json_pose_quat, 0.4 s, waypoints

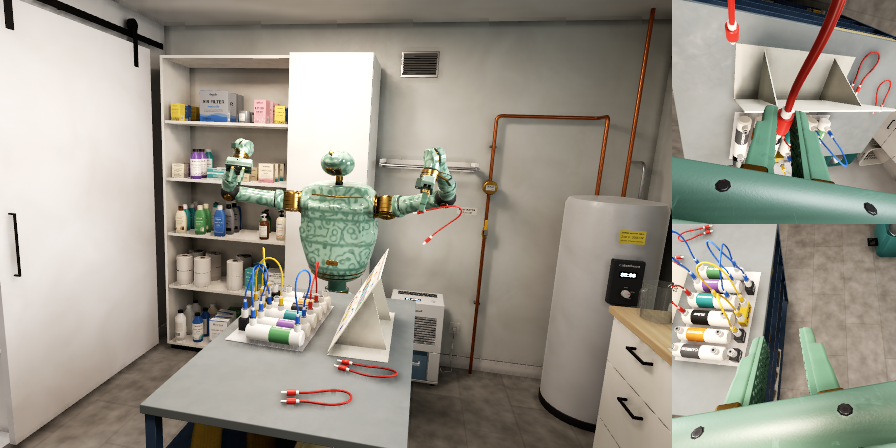R 434 -380 487, 73 13 -68, 24 -97 8, 28. L 490 412 430, 31 -15 -94, 95 0 31, 13. Base. Camera 2141 421 642, -96 -20 -17, -21 98 4
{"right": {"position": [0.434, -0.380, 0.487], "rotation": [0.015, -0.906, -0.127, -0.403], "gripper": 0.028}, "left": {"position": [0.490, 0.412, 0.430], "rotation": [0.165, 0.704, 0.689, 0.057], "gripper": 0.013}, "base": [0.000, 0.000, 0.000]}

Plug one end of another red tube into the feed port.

{"left": {"position": [0.488, 0.322, 0.437], "rotation": [0.133, 0.844, 0.511, 0.092], "gripper": 0.000}}
